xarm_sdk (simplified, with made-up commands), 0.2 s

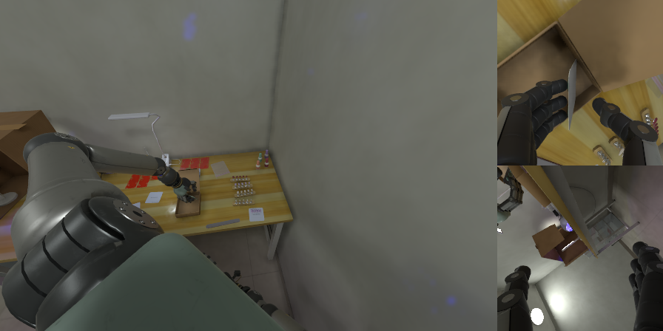R 164 319 772, -16 98 -16, -50 -22 -84, 126, tips 0 -75 145, 23 74 147, 0 74 147, -23 74 147. L 382 642 822, 33 3 -94, 94 13 33, 32, tips 0 25 145, 23 -25 147, 0 -25 146, -23 -24 147. Camera 119 53 1573, 58 43 -69, 60 -80 0
right.set_servo_cartesian([163.8, 319.0, 772.3, -100.8, 31.7, 3.3])
right.set_gripper_position(850)
right.move_thumb(0.0, -75.3, 145.1)
right.move_index(23.0, 73.7, 146.7)
right.move_middle(0.0, 73.7, 146.7)
right.move_ring(-23.0, 73.7, 146.7)
left.set_servo_cartesian([382.0, 641.6, 822.1, 160.8, 0.5, 97.5])
left.set_gripper_position(216)
left.move_thumb(0.0, 25.2, 144.9)
left.move_index(23.0, -24.5, 146.7)
left.move_middle(0.0, -24.6, 146.4)
left.move_ring(-23.0, -24.3, 146.7)

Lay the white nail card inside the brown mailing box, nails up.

right.set_servo_cartesian([163.7, 318.9, 772.3, -100.8, 31.7, 3.3])
right.move_index(23.0, 73.6, 146.8)
right.move_middle(0.0, 73.6, 146.8)
right.move_ring(-23.0, 73.6, 146.8)
left.set_servo_cartesian([381.7, 641.8, 822.0, 160.8, 0.5, 97.5])
left.set_gripper_position(209)
left.move_thumb(0.0, 24.4, 145.0)
left.move_index(23.0, -23.8, 146.6)
left.move_middle(0.0, -24.3, 146.1)
left.move_ring(-23.0, -23.6, 146.6)
